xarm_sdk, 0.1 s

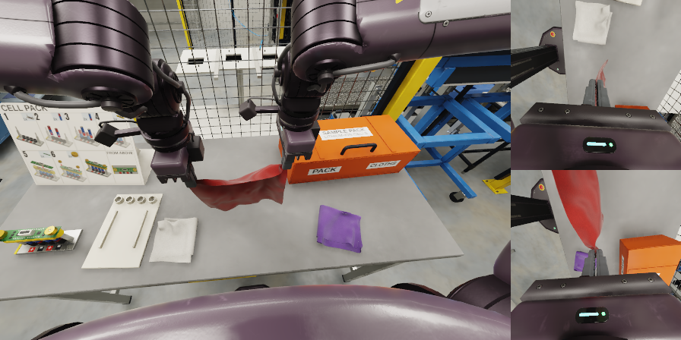R 400 -107 286, 1 0 -100, 100 0 1, 3. L 372 109 286, 0 0 -100, 100 -1 0, 3. Base. Head -6 53. Camera 129 -7 627, 60 -6 -80, -10 -100 0
right.set_servo_cartesian([400.4, -107.1, 286.3, 179.6, -0.2, 90.0])
right.set_gripper_position(22)
left.set_servo_cartesian([372.0, 108.6, 286.2, -179.8, -0.1, 89.5])
left.set_gripper_position(22)
base.move(0.0, 0.0, 0.0)
head.move(-5.6, 52.7)

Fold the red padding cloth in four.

right.set_servo_cartesian([368.5, -107.9, 287.7, 179.7, -0.1, 90.0])
right.set_gripper_position(41)
left.set_servo_cartesian([340.2, 107.8, 286.6, -179.6, -0.1, 89.5])
left.set_gripper_position(40)
